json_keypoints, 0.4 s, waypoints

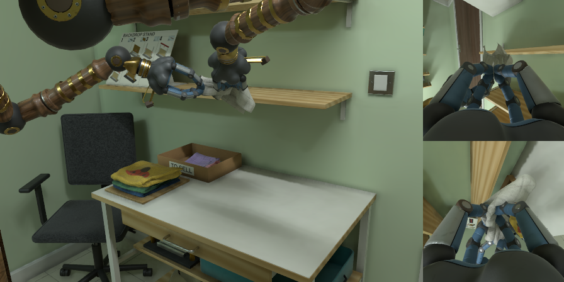R 794 -25 470, 74 45 -51, -67 42 -61, 12, tips 0 -18 176, 13 -1 174, 1 14 173, -12 -2 173. L 728 60 450, 65 -66 -39, 31 69 -66, 4, tips 0 13 176, 11 0 175, 2 -10 175, -10 3 175. Base. Camera -222 -721 617, 76 59 -28, 61 -80 -4
{"right": {"points": [705.3, -79.0, 531.1, 804.3, -32.1, 479.6, 783.0, -18.9, 460.4], "thumb": [0.0, -17.5, 175.6], "index": [13.4, -0.5, 173.8], "middle": [0.9, 13.7, 173.3], "ring": [-12.1, -1.5, 172.9]}, "left": {"points": [650.9, 139.2, 496.5, 732.1, 68.6, 442.0, 724.8, 52.3, 457.5], "thumb": [0.0, 13.0, 175.8], "index": [11.4, -0.4, 175.1], "middle": [2.0, -10.2, 175.1], "ring": [-10.1, 2.9, 174.5]}, "base": [0.0, 0.0, 0.000]}

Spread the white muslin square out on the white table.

{"right": {"points": [703.2, -81.8, 525.1, 797.2, -29.5, 471.0, 783.6, -21.6, 458.6], "thumb": [0.0, -0.7, 165.4], "index": [-8.5, 0.5, 158.4], "middle": [-0.1, -9.3, 158.9], "ring": [8.8, -0.5, 158.8]}, "left": {"points": [650.5, 137.3, 524.9, 726.0, 70.9, 458.8, 721.0, 55.9, 471.1], "thumb": [0.0, -3.8, 164.7], "index": [-14.5, 0.4, 156.9], "middle": [0.0, 15.7, 156.7], "ring": [14.6, -0.2, 156.7]}, "base": [0.1, 0.1, 0.000]}
